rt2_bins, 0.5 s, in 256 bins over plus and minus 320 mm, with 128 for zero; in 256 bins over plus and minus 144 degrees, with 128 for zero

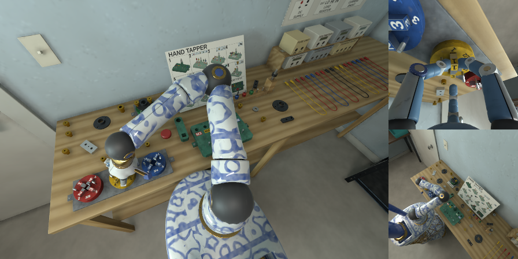R 311 288 62, 15 26 -95, -30 93 20, 40, tips 0 -12 146, 13 8 147, -48 28 147. Base. Head -22 55. Camera 7 124 674, 53 -21 -82, -37 -93 0

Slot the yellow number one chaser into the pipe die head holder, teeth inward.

0 129 128 127 128 128 128 211 128 128 128 128 128 128 128 128 128 128 128 128 128 128
